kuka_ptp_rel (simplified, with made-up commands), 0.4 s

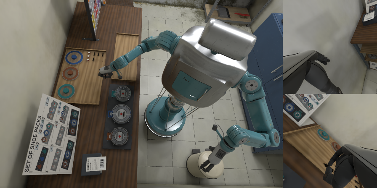R joints -28 28 33 124 6 -77 52, 269 -550 84, 4 -8 -100, 49 -87 9, 0, tips 18 36 106, 19 55 108, 7 45 63. L joints 49 53 -35 129 47 -97 51, 445 251 270, 0 0 -100, -100 0 0, 96, tips 15 12 123, 21 -106 124, 4 -106 125. Torso joints 410. Base. Camera 724 -82 1176, -40 -14 -90, -52 85 9

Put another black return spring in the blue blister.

R: PTP_REL {A1 15.38, A2 -2.35, A3 -20.10, A4 1.04, A5 -13.46, A6 -13.50, A7 6.46}
R: GRIP(0.1)
L: PTP_REL {A1 0.03, A2 0.02, A3 0.03, A4 0.03, A5 0.05, A6 -0.03, A7 0.01}
